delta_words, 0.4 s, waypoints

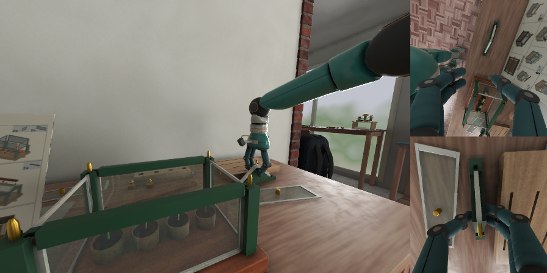R 193 201 491, 0 100 0, -39 0 92, 16, tips 0 -16 144, 12 16 146, -12 17 146. L -314 -65 4, 0 100 -1, -60 0 80, 45, tips 0 32 146, 12 -31 147, -12 -31 147. Base. Head -22 8. Camera 247, 0 14 99, 100 0 0

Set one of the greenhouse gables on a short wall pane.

R left 2 up 28 near 2 ccw 1 close 15t500529484i500476489m500477490 L right 0 open 1t500500500i500499500m500500500 B500500500
